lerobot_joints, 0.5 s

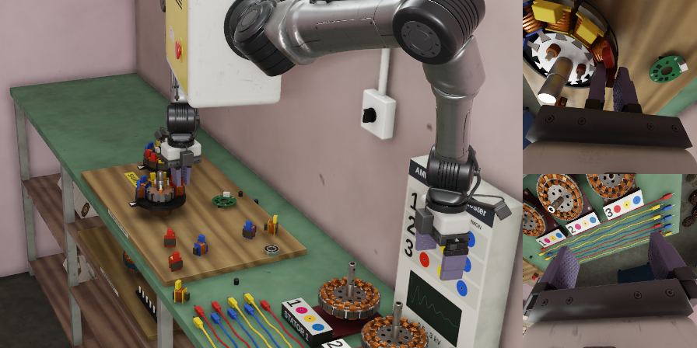R joints -43 121 -12 126 72 -30 56, 301 -447 1135, 0 0 -100, 0 -100 0, 94. L joints -13 77 -83 112 -11 -35 21, -10 430 906, 0 0 -100, 97 24 0, 14. Torso joints 620. Base. Camera -350 -1648 1893, 24 88 -42, 97 -24 4
{"right_j1.pos": -42.9, "right_j2.pos": 120.9, "right_j3.pos": -11.7, "right_j4.pos": 125.8, "right_j5.pos": 71.7, "right_j6.pos": -30.2, "right_j7.pos": 55.9, "right_grip.pos": 100, "left_j1.pos": -12.9, "left_j2.pos": 76.5, "left_j3.pos": -83.2, "left_j4.pos": 111.5, "left_j5.pos": -10.5, "left_j6.pos": -35.0, "left_j7.pos": 20.7, "left_grip.pos": 15, "t1.pos": 619.6, "forward.pos": 0.0, "left.pos": 0.0, "turn_left.pos": 0.0}

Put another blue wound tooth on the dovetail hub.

{"right_j1.pos": -42.7, "right_j2.pos": 120.9, "right_j3.pos": -11.8, "right_j4.pos": 125.8, "right_j5.pos": 71.8, "right_j6.pos": -30.2, "right_j7.pos": 55.8, "right_grip.pos": 100, "left_j1.pos": -14.1, "left_j2.pos": 79.4, "left_j3.pos": -82.7, "left_j4.pos": 119.9, "left_j5.pos": -10.4, "left_j6.pos": -40.6, "left_j7.pos": 22.6, "left_grip.pos": 15, "t1.pos": 619.4, "forward.pos": 0.0, "left.pos": 0.0, "turn_left.pos": 0.0}
